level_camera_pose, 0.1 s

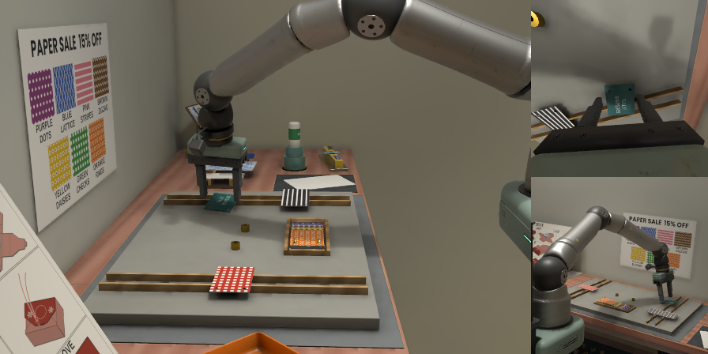R -98 367 1325, 1 97 24, -97 -5 25, 62. Base. Camera 422, 0 24 97, 100 1 0
R476592581501597524403495525062 B500500500

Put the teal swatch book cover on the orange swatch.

R476595582501597523404495526062
